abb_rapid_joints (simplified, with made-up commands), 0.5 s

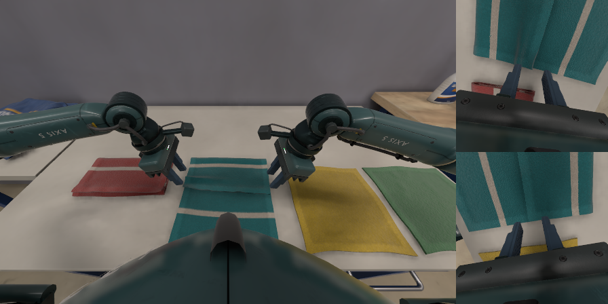R joints 76 51 -74 128 -92 85 -15, 354 -126 903, 3 24 -97, 100 1 3, 34. L joints 86 54 -86 126 -88 79 -19, 367 138 900, 3 -24 -97, -100 1 -3, 36. Torso joints 326. Base. Head 0 46. Camera 110 0 1255, 70 0 -72, 0 -100 0
T_ROB_R: MoveAbsJ [76.5,51.1,-74.1,128.3,-91.6,85.4,-14.8], v10, fine, tool0;
T_ROB_R: g_MoveTo 33.7;
T_ROB_L: MoveAbsJ [86.5,53.6,-85.8,125.8,-88.2,78.6,-18.8], v10, fine, tool0;
T_ROB_L: g_MoveTo 36.4;
Set_torso [325.7];
Set_base [0.0,0.0,0.0];
Set_head [0.0,45.8];

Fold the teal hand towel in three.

T_ROB_R: MoveAbsJ [76.4,51.0,-74.1,127.9,-91.6,85.4,-15.0], v150, fine, tool0;
T_ROB_L: MoveAbsJ [86.4,53.6,-85.8,125.6,-88.2,78.5,-19.0], v150, fine, tool0;
Set_base [-67.0,0.0,-0.2];
Set_head [-0.1,45.8];
